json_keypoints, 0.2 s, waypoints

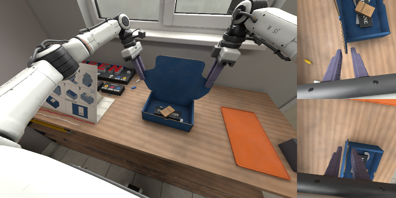R 617 -119 979, -2 5 -100, -100 -2 2, 24. L 617 212 947, -3 -37 -93, -100 2 2, 24. Base. Camera 147 26 1275, 67 22 -71, 32 -95 0
{"right": {"points": [619.0, -124.8, 1098.4, 639.1, -118.4, 978.2, 594.7, -119.5, 978.9]}, "left": {"points": [620.0, 257.0, 1058.6, 594.8, 212.5, 947.8, 639.2, 211.8, 946.9]}, "base": [0.0, 0.0, 0.000]}

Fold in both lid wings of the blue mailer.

{"right": {"points": [619.1, -125.1, 1098.5, 636.2, -118.7, 978.4, 597.7, -119.6, 979.0]}, "left": {"points": [620.1, 257.0, 1058.6, 597.9, 212.5, 947.8, 636.3, 211.9, 947.0]}, "base": [0.2, 0.0, 0.000]}
